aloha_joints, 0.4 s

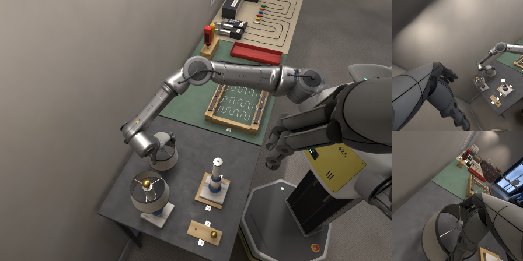R joints 92 46 -121 61 -70 92 -21, 635 -353 902, 1 0 -100, -72 -69 -1, 104, tips 7 -21 128, 25 115 133, 6 116 134, -11 111 131. L joints 143 56 -62 51 119 -114 6, 485 203 1666, 0 1 -100, -70 71 0, 104, tips 9 10 133, 25 -112 135, 6 -113 135, -11 -113 131. Torso joints 731. Base. Camera 666 278 1915, -17 -55 -82, -95 32 -1
[2.494, 0.973, -1.078, 0.882, 2.071, -1.992, 0.103, 1.00, 0.009, 0.010, 0.133, 0.025, -0.112, 0.135, 0.006, -0.113, 0.135, -0.011, -0.113, 0.131, 1.602, 0.808, -2.111, 1.057, -1.220, 1.600, -0.362, 1.00, 0.007, -0.021, 0.128, 0.025, 0.115, 0.133, 0.006, 0.116, 0.134, -0.011, 0.111, 0.131, 0.731, 0.000, 0.000, 0.000]

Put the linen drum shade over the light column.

[2.494, 0.973, -1.079, 0.881, 2.071, -1.992, 0.102, 1.00, 0.009, 0.010, 0.133, 0.025, -0.112, 0.135, 0.006, -0.113, 0.135, -0.011, -0.113, 0.131, 1.763, 0.916, -2.071, 1.293, -1.166, 1.720, -0.205, 1.00, 0.003, -0.016, 0.129, 0.024, 0.106, 0.136, 0.007, 0.112, 0.134, -0.011, 0.108, 0.132, 0.731, 0.000, 0.000, 0.000]
